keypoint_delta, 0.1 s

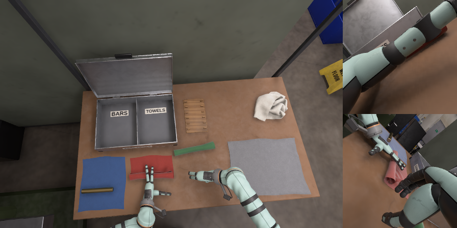R 123 974 41, -24 97 5, -96 -24 17, 40, tips 13 13 104, 18 65 106, 4 65 105. L -84 1072 25, 16 86 48, 16 45 -88, 81, tips 103 -4 28, 23 -120 81, -5 -134 77. Base. Camera 1891, 0 94 35, 100 0 0

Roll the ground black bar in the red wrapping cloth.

R500500501504501498496499500t500500500i500501499m500500499 L498503506502500498501503499t500501500i500500500m513498497 B500500500
